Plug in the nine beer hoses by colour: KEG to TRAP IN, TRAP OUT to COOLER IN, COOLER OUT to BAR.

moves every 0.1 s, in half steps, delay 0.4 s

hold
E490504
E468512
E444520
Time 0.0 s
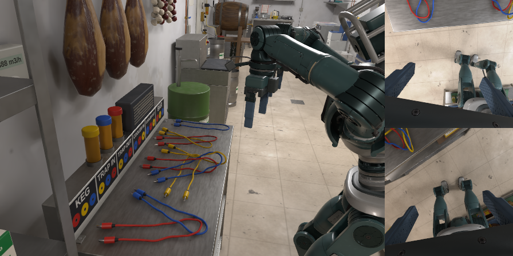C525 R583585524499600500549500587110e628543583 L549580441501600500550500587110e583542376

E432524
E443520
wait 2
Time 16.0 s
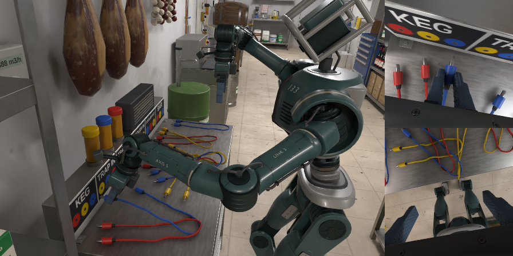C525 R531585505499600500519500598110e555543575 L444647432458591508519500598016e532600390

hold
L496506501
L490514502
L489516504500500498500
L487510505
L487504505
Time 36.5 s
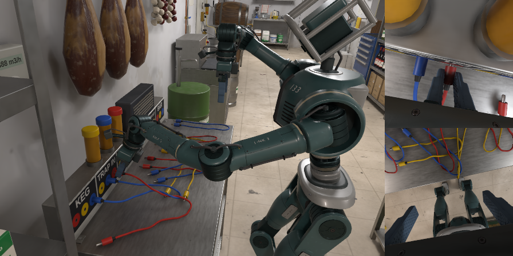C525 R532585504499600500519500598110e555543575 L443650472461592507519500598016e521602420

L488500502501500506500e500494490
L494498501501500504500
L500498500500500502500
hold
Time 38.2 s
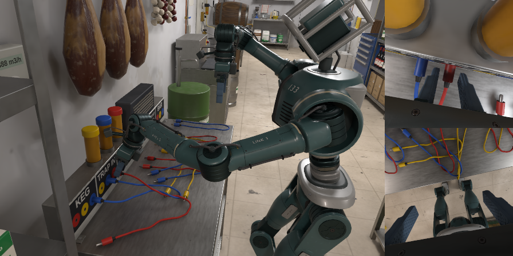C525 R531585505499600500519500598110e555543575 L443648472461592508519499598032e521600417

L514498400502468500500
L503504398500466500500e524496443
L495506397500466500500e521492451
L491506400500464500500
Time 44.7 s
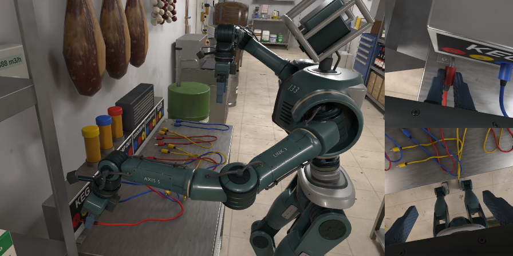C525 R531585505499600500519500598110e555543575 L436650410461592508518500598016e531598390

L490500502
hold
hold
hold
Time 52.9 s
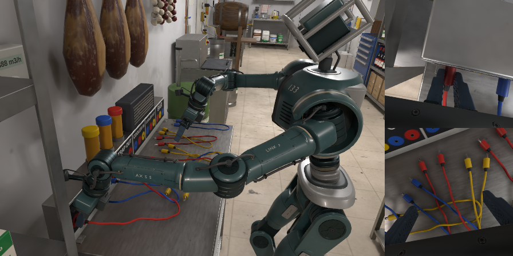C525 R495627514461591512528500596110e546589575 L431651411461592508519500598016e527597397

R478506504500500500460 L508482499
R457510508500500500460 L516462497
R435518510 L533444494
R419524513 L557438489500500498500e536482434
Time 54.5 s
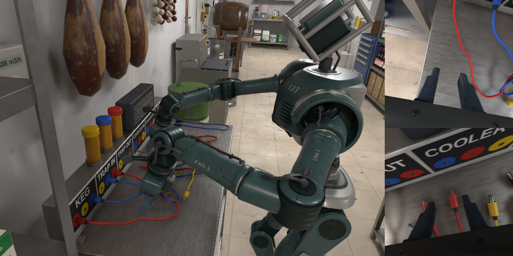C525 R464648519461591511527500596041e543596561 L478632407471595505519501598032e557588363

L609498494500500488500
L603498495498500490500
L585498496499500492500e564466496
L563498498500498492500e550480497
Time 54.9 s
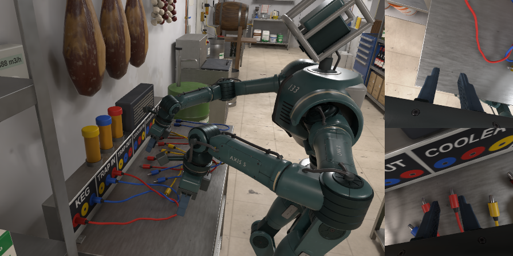C525 R463648519461591511527500596032e543596562 L502631406478597504519500598032e573580356

L533500500
L510502500
hold
hold
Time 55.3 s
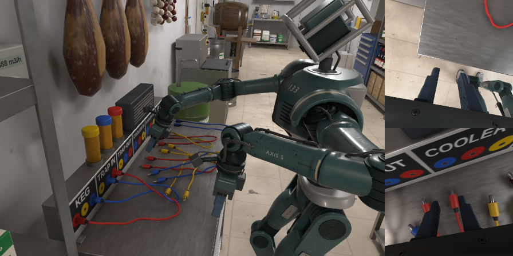C525 R464648519460591511527500596032e543596562 L526630404485599503519500598032e592569353

R504514501499498496500
R507530503497498493500
R507542503496496491500e502510498 L500500500
R506542501499496492500
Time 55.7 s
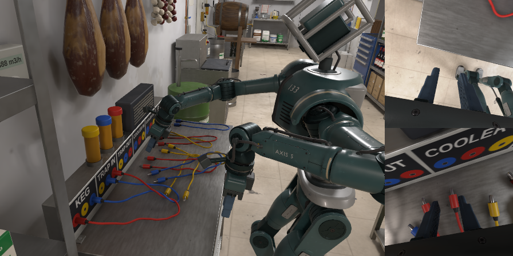C525 R463648519461591511527500596032e543596562 L528630404486599503518500598032e592569353

R506536501499498494500
R504532499
R502524500
R500518502
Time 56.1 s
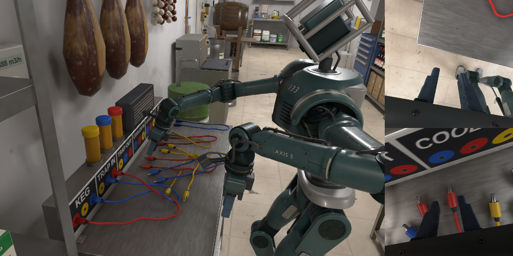C525 R465654520465593509525500597032e543598561 L528630404486599503518500598032e592569353

R500508502
R500502500
R500500500
hold
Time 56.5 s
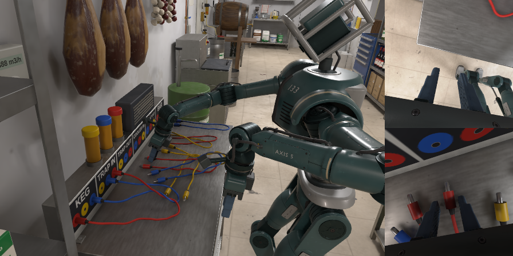C525 R465660520467594508525500597032e543601560 L528630404486599503518500598032e592569353

hold
R500504500
R500508500
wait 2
R500506500
R500504500500498498468
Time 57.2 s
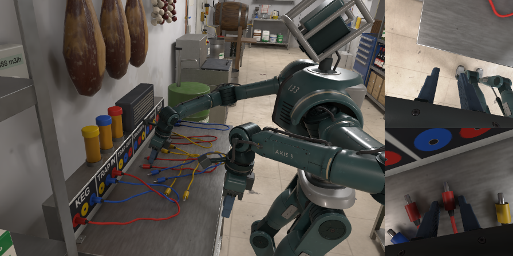C525 R465661520467594508525500597032e544602560 L528630404486599503518500598032e592569353

hold
hold
hold
hold
hold
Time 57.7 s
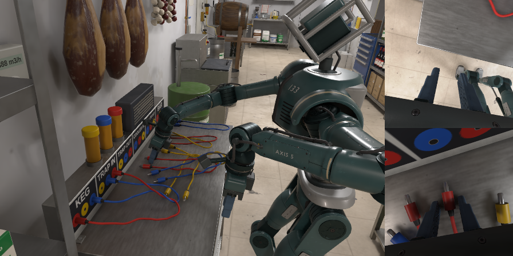C525 R466661520467594509524500597027e543601560 L528630404486599503518500598032e592569353

hold
R500490500
R502476502
R506458509501500504500
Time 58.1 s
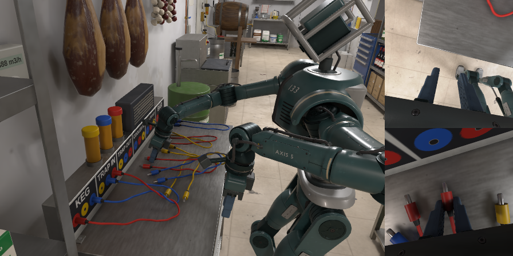C525 R465661520467594508524500597016e543601560 L528630404486599503518500598032e592569353

R512448518501498506500
R518446531502494510500
R520454541502492510500
R507470546501494508500
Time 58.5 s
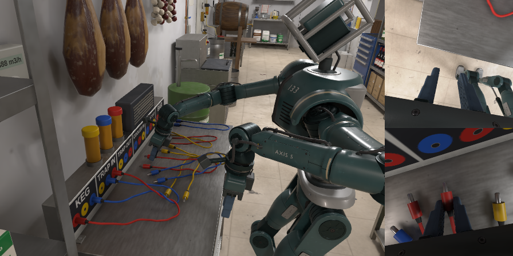C525 R466658520467594508524500597016e543601561 L528630404486599503518500598032e592569353

R487490541501496504500e509488527
R477502529500498502500
R478504514
R487502505
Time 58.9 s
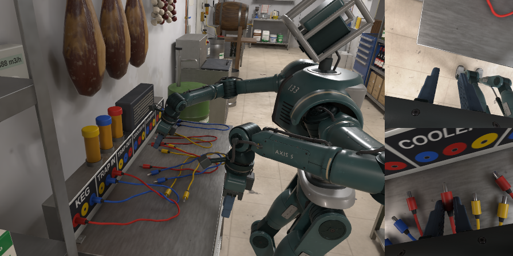C525 R469647529460591507519500598016e547597574 L528630404486599503518500598032e592569353

hold
hold
hold
hold
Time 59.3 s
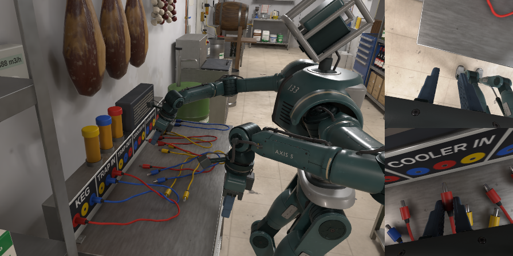C525 R465647533459591507518500598016e547596575 L528630404486599503518500598032e592569353

hold
hold
R491504506
R481508510
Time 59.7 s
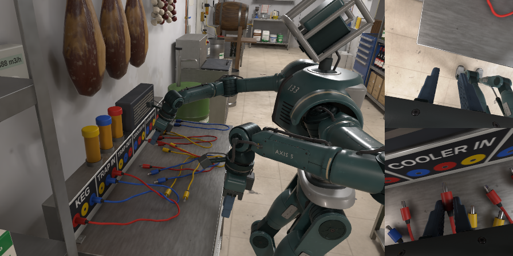C525 R465647533459591507518500598016e547596575 L528630404486599503518500598032e592569353

R479508508500498498500
R479506508
R483502505
R487500505
R488498502
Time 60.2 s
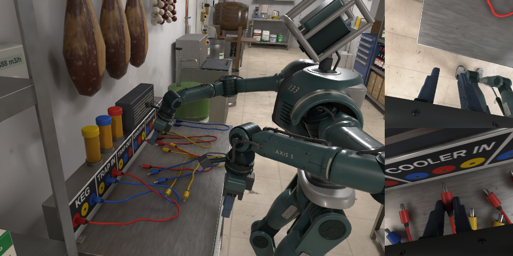C525 R463648534459591507518500598016e547596574 L528630404486599503518500598032e592569353

R490498502
R490500500
R490500502
R494500499
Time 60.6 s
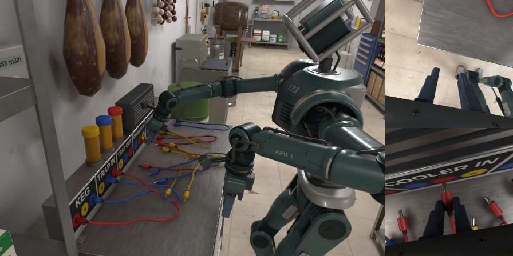C525 R459649536460591507518500598016e545596570 L528630404486599503518500598032e592569353

hold
hold
R488500500
R482500503
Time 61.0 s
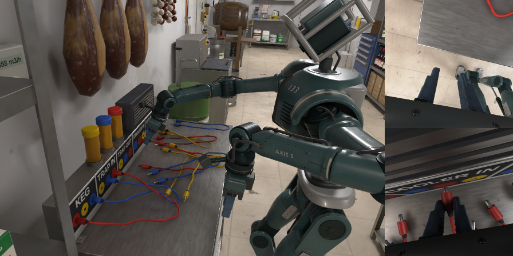C525 R458649536460591507518500598016e545596569 L528630404486599503518500598032e592569353

R478502502501500504500
R478502502
R474502505
R471502506499498506500
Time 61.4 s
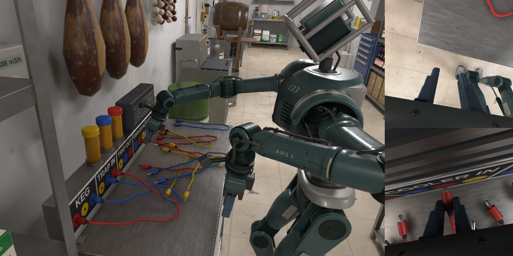C525 R457649536460591507518500598016e544596568 L528630404486599503518500598032e592569353

R471504506
R474504503
hold
hold
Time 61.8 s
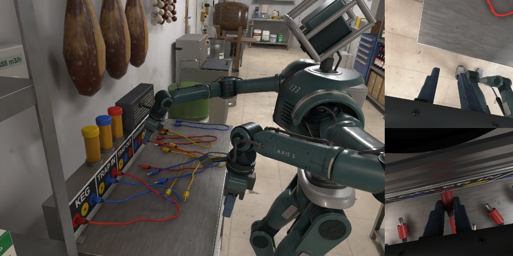C525 R456649536461592508518500598016e544595566 L529630404486599503518500598032e593569353

R482502503501498504500
R492500501
R498500500500498502500
R502500498498498500500
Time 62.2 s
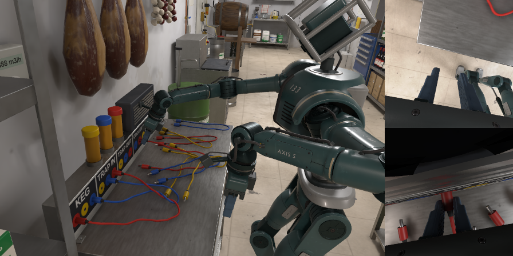C525 R455649537460591508518500598016e543595565 L529630404486599503518500598032e592569353

R504498497
hold
hold
hold
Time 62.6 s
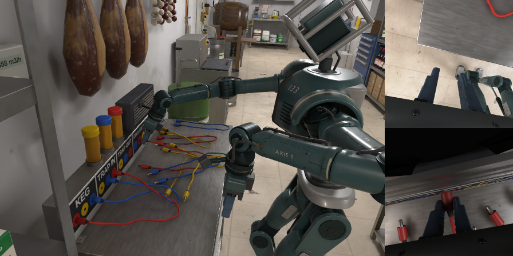C525 R455649537460591508518500598016e544596566 L528630404486599503518500598032e592569353

R504500497500500500516
hold
hold
R500500502 L500500500
R502490502 L492500510
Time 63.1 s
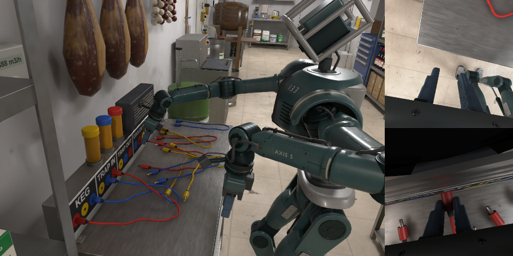C525 R455649537460591507518500598016e544596567 L528630404486599503518500598032e592569353

R510468498 L479502528500500502500
R524448498e506474529 L465504551499500504500
R546436493e513466546 L454506568499500506500
R567442502500498498500e521476559 L446506579501500508500
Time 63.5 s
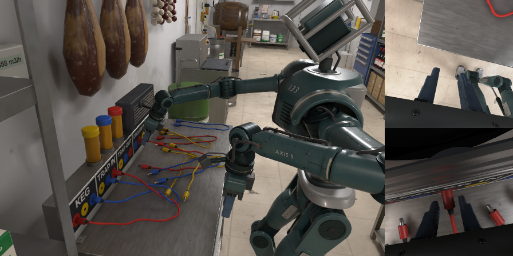C525 R455649536460591507518500598032e544596567 L528630404486599503518500598032e593569353

R589458520501500494500 L443506584501500508500
R599476538499500492500 L443506584501500508500
R599488549499500492500 L443506584501498508500
R598496555499500492500 L443508586500498508500
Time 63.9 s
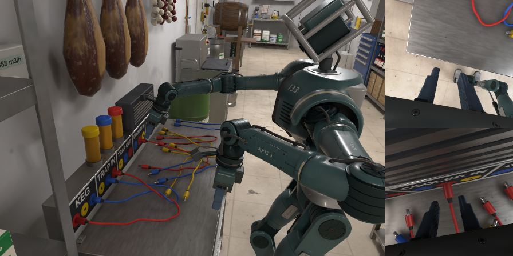C525 R463637535460591507518500598032e547590577 L520631417483599503518500598032e572581356

R598498557498500490500 L441508586500500508500
R597500559498500490500e570494568 L441508586501500508500e424526573
R597498559498500490500e575490563 L441506586501500508500
R597498559500500490500e578490557 L443506584501500508500
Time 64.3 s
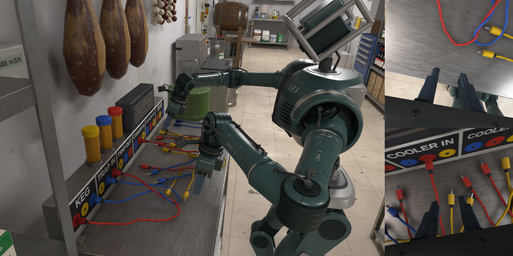C525 R481632542463593506518500598032e555590590 L509633433479598504517500599032e555591365

R596500557500500490500e583490552 L443508584501500508500
R596500557498500490500 L443510586502500510500
R597498559498500490500 L443512586502500510500
R597498559499502492500 L443512584501498508500
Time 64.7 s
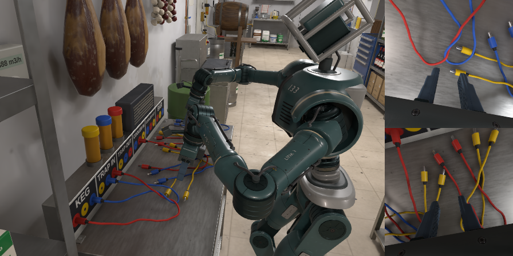C525 R504631556469595505518500598032e575588608 L495635455473596504517500599032e534598386

R596498557499502492500 L441514584503498507500
R596498557498500490500 L441518584503500507500
R596498557498500490500 L443520584501500508500
R594498556498500490500 L446526579501500508500
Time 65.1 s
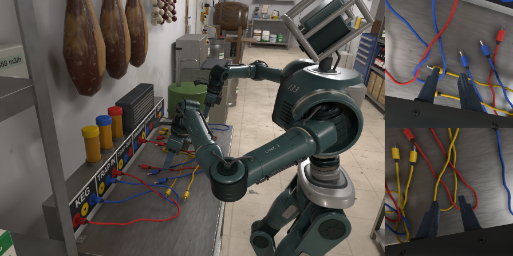C525 R525631568475597505518500598032e596585618 L482637473468595505516501599032e525601404

R590498554499500492500 L447532575501500508500
R578500548499500492500 L456538559501500506500
R564500539e581478479 L471540540503500506500
R541500525499500496500e552492484 L483534519503500504500
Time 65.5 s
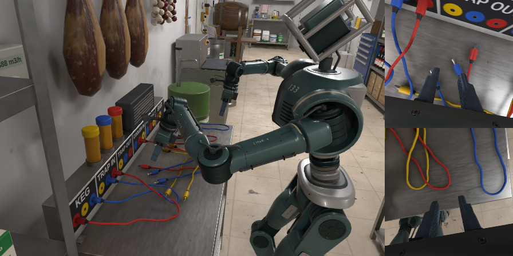C525 R544630579480598504518500598032e616581620 L472641489464593505515500599032e521601419

R518500509
L498504500
L500502498
L500502498
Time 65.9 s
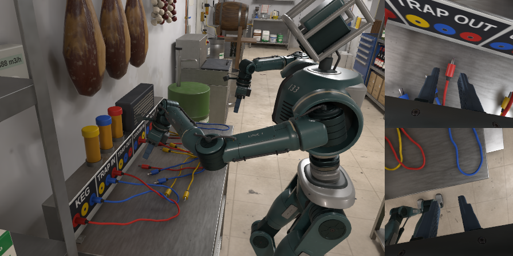C525 R561630590485599502518500598032e639574617 L463649503460592505514500599032e521603434

hold
hold
R498500502
hold
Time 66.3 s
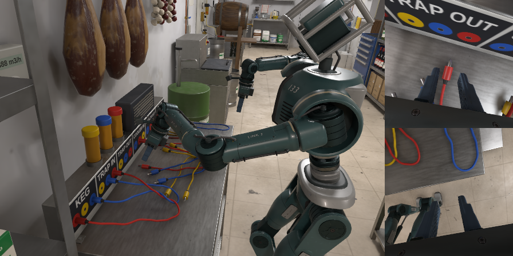C525 R563630591486599502518500598032e641574616 L462651504460591506515500599032e521604434

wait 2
L500514502500504500500
L500528502500506500500e500504500
L500536502500506500500
L498536502500504500500
